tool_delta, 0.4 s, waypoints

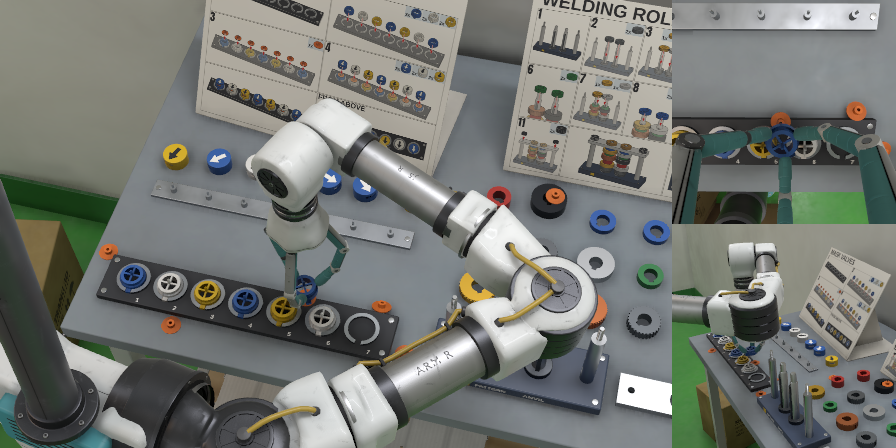R -104 1396 833, 0 100 1, 70 1 -71, 30, tips 0 -22 199, 17 9 199, -18 12 199. Base. Camera 1468, -4 83 56, 100 4 0

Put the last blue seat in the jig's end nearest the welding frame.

R526588519499500559485t500506499i493497498m507492497 B500500500
